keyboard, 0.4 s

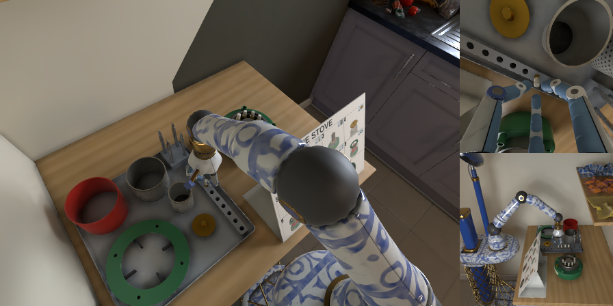R -36 703 358, 0 100 0, -60 0 80, 20, tips 0 -18 147, 16 9 146, -15 9 147. Base. Camera 1636, 4 84 54, 100 -5 0

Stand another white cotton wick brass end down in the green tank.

> f23 x12 thumb 0 6 0 index -6 -4 1 middle 5 -3 0
